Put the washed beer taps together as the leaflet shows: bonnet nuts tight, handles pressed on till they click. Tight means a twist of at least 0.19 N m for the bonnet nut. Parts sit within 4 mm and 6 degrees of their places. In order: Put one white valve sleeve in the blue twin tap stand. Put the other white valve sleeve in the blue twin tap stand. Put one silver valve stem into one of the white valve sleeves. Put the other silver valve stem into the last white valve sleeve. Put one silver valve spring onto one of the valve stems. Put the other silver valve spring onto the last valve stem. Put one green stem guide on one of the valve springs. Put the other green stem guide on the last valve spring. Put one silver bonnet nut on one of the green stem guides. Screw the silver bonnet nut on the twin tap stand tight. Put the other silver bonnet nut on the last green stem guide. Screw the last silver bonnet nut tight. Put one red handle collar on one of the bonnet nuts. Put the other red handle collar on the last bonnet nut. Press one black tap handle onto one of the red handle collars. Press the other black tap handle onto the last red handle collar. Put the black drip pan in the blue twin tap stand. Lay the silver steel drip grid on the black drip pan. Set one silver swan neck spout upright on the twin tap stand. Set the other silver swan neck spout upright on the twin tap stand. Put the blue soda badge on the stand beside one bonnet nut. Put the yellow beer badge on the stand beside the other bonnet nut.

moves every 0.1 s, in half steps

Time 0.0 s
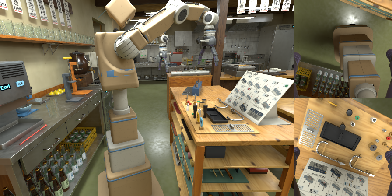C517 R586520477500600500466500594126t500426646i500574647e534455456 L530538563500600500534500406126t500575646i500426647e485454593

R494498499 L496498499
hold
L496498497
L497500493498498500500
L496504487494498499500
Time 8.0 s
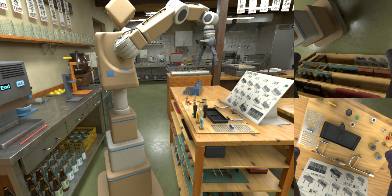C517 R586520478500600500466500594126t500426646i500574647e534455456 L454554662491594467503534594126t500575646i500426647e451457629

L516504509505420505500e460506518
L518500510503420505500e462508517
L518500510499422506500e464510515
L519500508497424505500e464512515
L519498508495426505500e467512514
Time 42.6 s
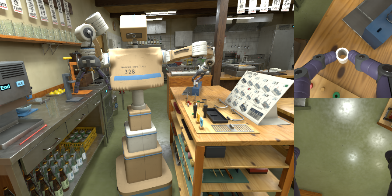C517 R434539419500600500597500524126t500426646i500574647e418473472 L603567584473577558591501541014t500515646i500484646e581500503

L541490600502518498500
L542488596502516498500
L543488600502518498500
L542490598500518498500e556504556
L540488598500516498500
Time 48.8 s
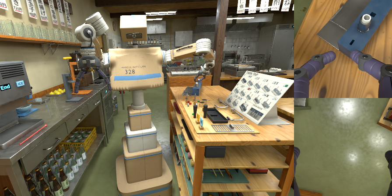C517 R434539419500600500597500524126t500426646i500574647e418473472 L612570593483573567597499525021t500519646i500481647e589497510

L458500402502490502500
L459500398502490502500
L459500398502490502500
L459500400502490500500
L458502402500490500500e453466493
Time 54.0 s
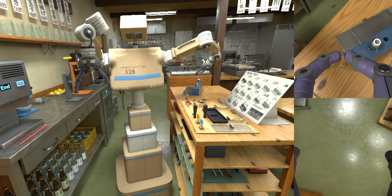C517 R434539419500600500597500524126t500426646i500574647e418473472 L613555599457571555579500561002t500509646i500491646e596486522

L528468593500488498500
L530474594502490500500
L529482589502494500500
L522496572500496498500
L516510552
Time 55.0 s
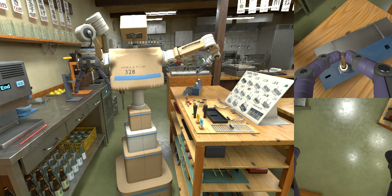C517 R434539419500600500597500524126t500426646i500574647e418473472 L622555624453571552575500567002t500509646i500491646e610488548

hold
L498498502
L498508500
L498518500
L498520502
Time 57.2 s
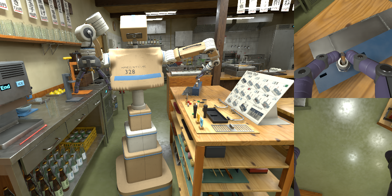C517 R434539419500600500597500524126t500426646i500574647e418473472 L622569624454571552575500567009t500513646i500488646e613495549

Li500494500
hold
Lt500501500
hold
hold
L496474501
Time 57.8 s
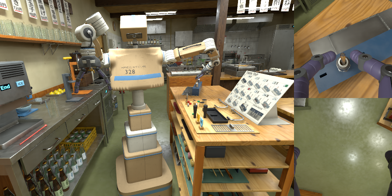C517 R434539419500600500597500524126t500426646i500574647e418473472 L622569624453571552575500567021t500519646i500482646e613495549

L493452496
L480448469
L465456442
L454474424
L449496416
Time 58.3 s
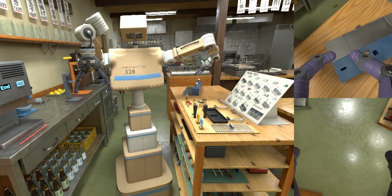C517 R434539419500600500597500524126t500426646i500574647e418473472 L614559610454572553575499566021t500519646i500482646e606488536

L448508414e453484429
L446512414500498502500e449482437
L446512414
L446514412
L448514414500498502500
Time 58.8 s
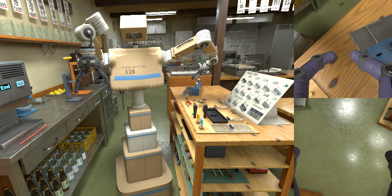C517 R434539419500600500597500524126t500426646i500574647e418473472 L600563586454571553575499566021t500519646i500482646e591484518

L448514412
L450514415
L448514414
L448516414
L450518415
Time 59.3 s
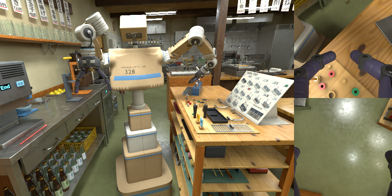C517 R434539419500600500597500524126t500426646i500574647e418473472 L587568561453571553575499567021t500519646i500482646e576480509

L449524416
L452530421
L462536437
L474540458
L488536479e516518499
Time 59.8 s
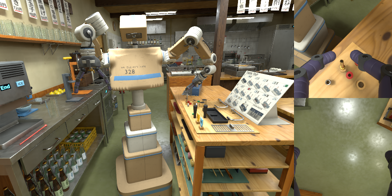C517 R434539419500600500597500524126t500426646i500574647e418473472 L577577544453570553575499567021t500519646i500482646e571481505

L495526495
L498512500500500500500
L498502502500500500500
hold
hold
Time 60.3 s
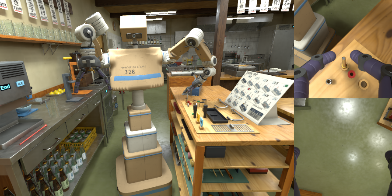C517 R434539419500600500597500524126t500426646i500574647e418473472 L577580544453570553574500567021t500519646i500482646e572483505

L499510504
L499524504
L499528504e507534487
L499524504498500500500e501532486
L498516502
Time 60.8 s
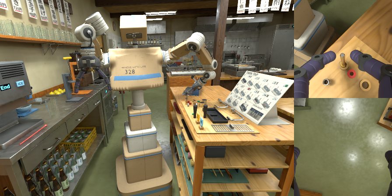C517 R434539419500600500597500524126t500426646i500574647e418473472 L578587544453571553574500567021t500519646i500482646e574489503

L498512502
hold
hold
Lt500495500i500504500
hold
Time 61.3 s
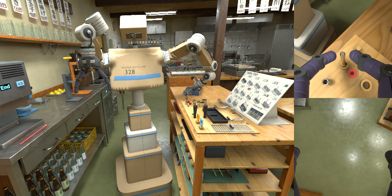C517 R434539419500600500597500524126t500426646i500574647e418473472 L577588544453571552574500567017t500517646i500483646e574491503

Lt500495500i500504500
Lt500495500i500504500
Lt500495500i500504500
Lt500495500i500504500
Lt500495500i500504500
Lt500498499i500503499
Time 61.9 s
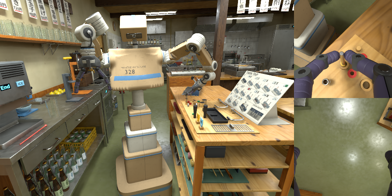C517 R434539419500600500597500524126t500426646i500574647e418473472 L577588544453571552574500567005t500509646i500488647e574491503

Lt500494496i500511495
Lt500490494i500518491
Lt500488494i500518491
hold
hold
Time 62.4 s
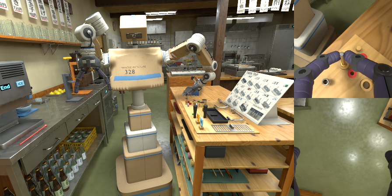C517 R434539419500600500597500524126t500426646i500574647e418473472 L577588544453571552574500567002t500508645i500490646e574491503

L498472502
L499444504
L501420515500502500500
L509408526
L519408547502504500500
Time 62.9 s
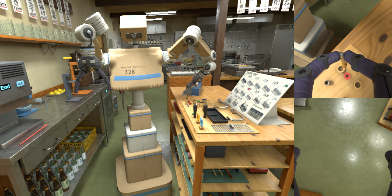C517 R434539419500600500597500524126t500426646i500574647e418473472 L579570548454572552575500566002t500508645i500490646e568479505

L530422565502508500500
L538438577502510500500
L540452584502512500500
L543462592502514500500
L546470595502514500500
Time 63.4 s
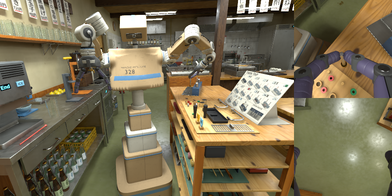C517 R434539419500600500597500524126t500426646i500574647e418473472 L590556570459572556581501558002t500508645i500490646e569478506

L545474593504514501500
L546472595502518500500e545520511
L546472595502518500500e547516518
L546474595502518498500e549518522
L544474595502520498500e548516526
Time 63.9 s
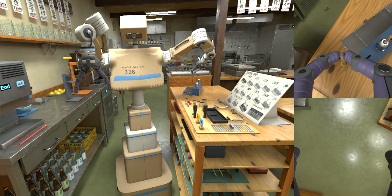C517 R434539419500600500597500524126t500426646i500574647e418473472 L603550595467572562589501546002t500508645i500490646e583482512

L545472593502520498500
L544472595502520498500
L546472597502520498500
L546472597502520498500
L546472595502520498500
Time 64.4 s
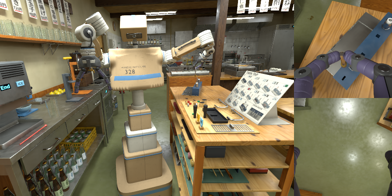C517 R434539419500600500597500524126t500426646i500574647e418473472 L616543621478571567595501530002t500508645i500490646e597483525

L546472595502520498500
L545472593500518498500
L545472593500516498500
L544474595502516498500
L544476595502516498500
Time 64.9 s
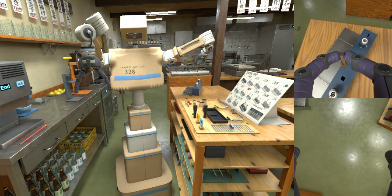C517 R434539419500600500597500524126t500426646i500574647e418473472 L629536646488571569599501516002t500508645i500490646e607482546

L546478595502516498500
L548490595500514498500
L545510593500512498500
L539542581502510498500
L530568563502510498500
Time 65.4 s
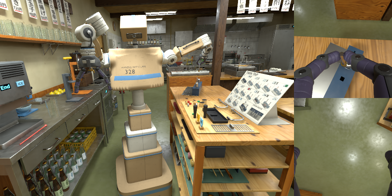C517 R434539419500600500597500524126t500426646i500574647e418473472 L641541670495572570600502506002t500508645i500490646e611485571

L519572538
L511566518
L503546507
L499530504
L497514504
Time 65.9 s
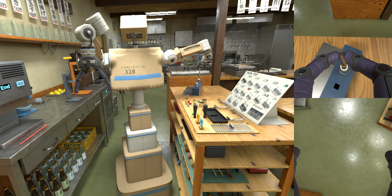C517 R434539419500600500597500524126t500426646i500574647e418473472 L643555673497571570600501504002t500508645i500490646e614495577

L497504504
hold
hold
L496508499
L496520497
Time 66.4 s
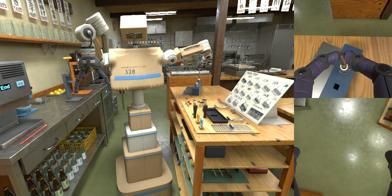C517 R434539419500600500597500524126t500426646i500574647e418473472 L643557673497571570600501504002t500508645i500490646e614496577

L496520499
L498516502
L500520502
L500526502
L498528502
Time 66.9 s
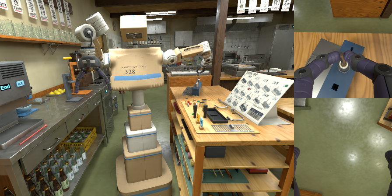C517 R434539419500600500597500524126t500426646i500574647e418473472 L643564673497571570600501504002t500508645i500490646e614499577

L498530502
L498524502
L498516502
L496506501
hold
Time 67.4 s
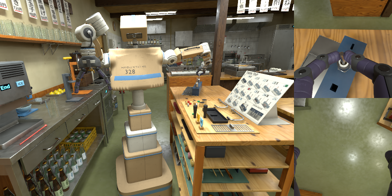C517 R434539419500600500597500524126t500426646i500574647e418473472 L643570673497571570600501504002t500508645i500490646e615501578

L498496502
hold
L498498502t500492496i500514494
Lt500497499i500505498
Lt500501500i500499500
Lt500503500i500497500
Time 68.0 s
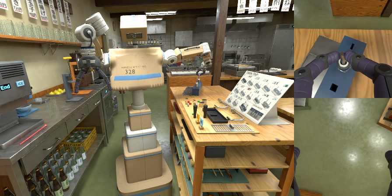C517 R434539419500600500597500524126t500426646i500574647e418473472 L643570673497571570600501504005t500510646i500488646e615501578

Lt500505500i500495500
Lt500509500i500493500
Lt500507500i500495500
hold
Li500499501
Lt500500501
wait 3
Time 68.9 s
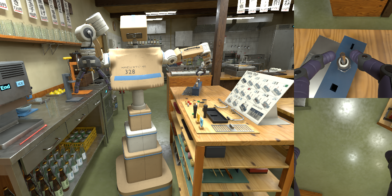C517 R434539419500600500597500524126t500426646i500574647e418473472 L643570673497571570600501504021t500519646i500481647e615501578

L498474502t500505500i500496500
L496446499
L493426486500498500500
L489418471500492500500
L482436445498482500500
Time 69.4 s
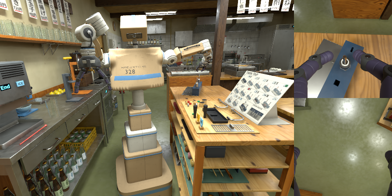C517 R434539419500600500597500524126t500426646i500574647e418473472 L642555669496571571600500506029t500524646i500478647e614494573

L475464420498474500500e490458439
L474492407498466500500
L472512407498460502500
L473522409498454502500
L473528409498450500500
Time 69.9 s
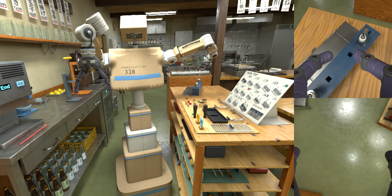C517 R435539419500600500597500524126t500426646i500574647e418473472 L635554645474572565593500537030t500524646i500477647e612487558

L474530407498446500500
L473530409498444500500
L473530411496442499500
L473530409496438499500
L473530411496438499500
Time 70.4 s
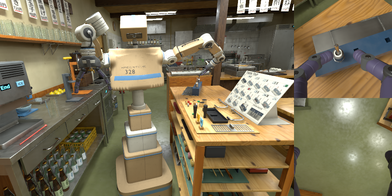C517 R434539419500600500597500524126t500426646i500574647e418473472 L628562619447573543562499579030t500524646i500477647e612486559

L473530411496438499500
L471530409498440500500
L471530409498440500500
L471530409498442500500
L472526415498448500500
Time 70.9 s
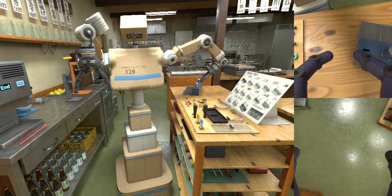C517 R434539419500600500597500524126t500426646i500574647e418473472 L621571593433574508511499599030t500524646i500477647e611485569

L478518438498462500500
L487514463498478500500
L489510471498484500500
L489508471498486500500
L487506471498484498500
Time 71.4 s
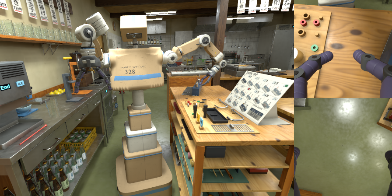C517 R434539419500600500597500524126t500426646i500574647e418473472 L618576580433574493489499599030t500524646i500477647e610484575

L487504473498484498500
L482512456498478500500e504512499
L475522430498472500500e507514493
L474522425498472500500e505508485
L476518434498478500500e504506480
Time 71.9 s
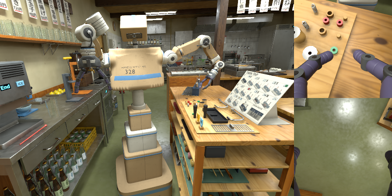C517 R434539419500600500597500524126t500426646i500574647e418473472 L613580565436574480469499595030t500524646i500477647e611485572

L483512452498488500500e504506480
L488508469498494500500e503506484
L491504484
L495500495
hold
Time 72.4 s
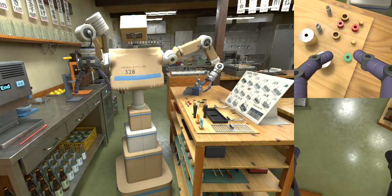C517 R434539419500600500597500524126t500426646i500574647e418473472 L611583557438574475463500593030t500524646i500477647e611486569

hold
hold
B497500495
B491500484
B484500470
B476500458
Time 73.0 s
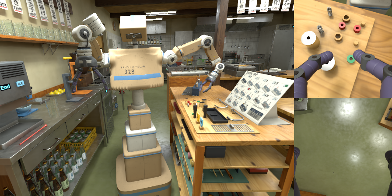C517 R427539424500600500598500519126t500426646i500574647e413473479 L610583553437574478468500595030t500524646i500477647e611486566

B469500447
B464500437
B461501430
B461501429
B460501427
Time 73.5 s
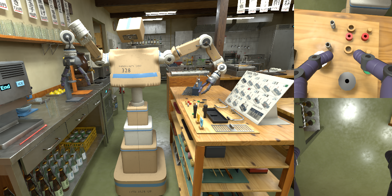C517 R394539459500600500600500495126t500426646i500574647e394473514 L603583541433574494491500600030t500524646i500477647e607486552

B461501431
B465500438
B470500447
B477500459
B485500473
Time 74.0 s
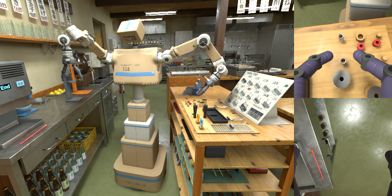C517 R373539497500600500596500473126t500426646i500574647e384473550 L594583531434574509513500599030t500524646i500477647e600486541

B492500486
hold
hold
hold
hold
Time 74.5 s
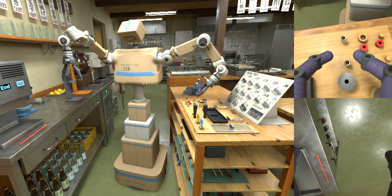C517 R371539500500600500596500471126t500426646i500574647e383473554 L593583529434574511515500599030t500524646i500477647e599486539

hold
hold
hold
L499516506
L500534508500498500500e510536490
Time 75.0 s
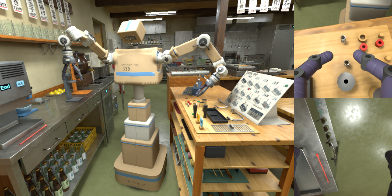C517 R371539500500600500596500471126t500426646i500574647e383473554 L593585529434574510515500599030t500524646i500477647e600487539

L502540509
L502540511500498500500
L500534508
L499522504
hold
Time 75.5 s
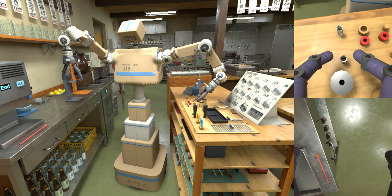C517 R371539501500600500596500471126t500426646i500574647e383473554 L593595531433574510514500599030t500524646i500477647e603496539

L498500502
hold
hold
L499514504498498500500
L499530504
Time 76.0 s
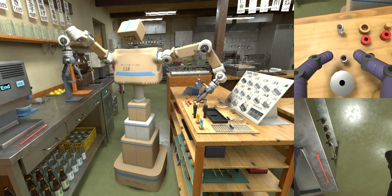C517 R371539500500600500596500471126t500426646i500574647e383473554 L593597531433574509513500599030t500524646i500477647e603497539

L500530502
L500520502500500498500
L499508504
hold
hold
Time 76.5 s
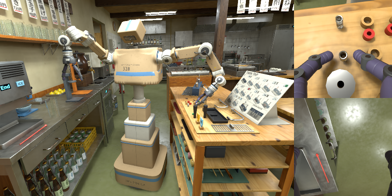C517 R371539500500600500596500471126t500426646i500574647e383473554 L593602531434574509513500599030t500524646i500477647e604501539

Lt500494500i500506500
L500498502
Lt500494500i500506500
Lt500494500i500506500
Lt500494500i500506500
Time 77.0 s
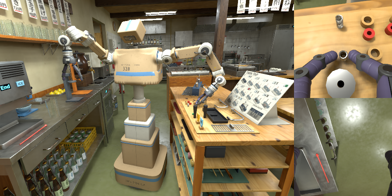C517 R371539500500600500596500471126t500426646i500574647e383473554 L593602531434575509513500599014t500515646i500485647e604501539

Lt500494500i500506500
Lt500499499i500503499
Lt500496498i500506497
Lt500494497i500509496
Li500508497
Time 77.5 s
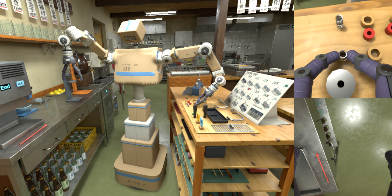C517 R371539500500600500596500471126t500426646i500574647e383473554 L593602531434575509513500599009t500513646i500487647e604501539

hold
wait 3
L498496502
hold
hold
L497472504
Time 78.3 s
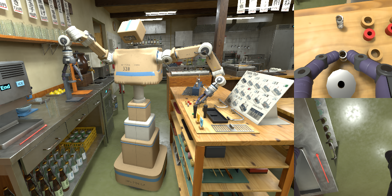C517 R371539500500600500596500471126t500426646i500574647e383473554 L593602531434575509513500599009t500513646i500487647e604501539

L498446508
L505430527500504500500
L512424553500508502500
L520432575500514502500
L522444586500518502500
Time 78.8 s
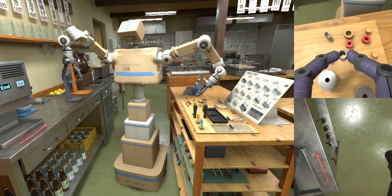C517 R370539501500600500596500471126t500426646i500574647e383473554 L596586541435575512519501598009t500513646i500487647e600489539

L525450591502522502500
L525456591502526500500
L524456593502530500500
L524456595502532500500
L524458595500532502500
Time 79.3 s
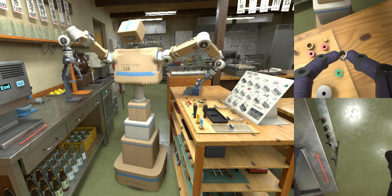C517 R371539500500600500596500471126t500426646i500574647e383473554 L603573566440575528542500591009t500513646i500487647e598486536

L524458595500534500500
L524458593502534500500e495528475
L524458593502534500500
L524458593502532500500
L522458592502530500500
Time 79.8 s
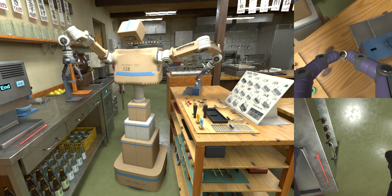C517 R371539500500600500596500471126t500426646i500574647e383473554 L610562591451575545568501573009t500513646i500487647e598492532

L522460594502528500500
L524460595500526500500
L526464597500522500500
L526470595500520498500
L523488580502514498500e522516541
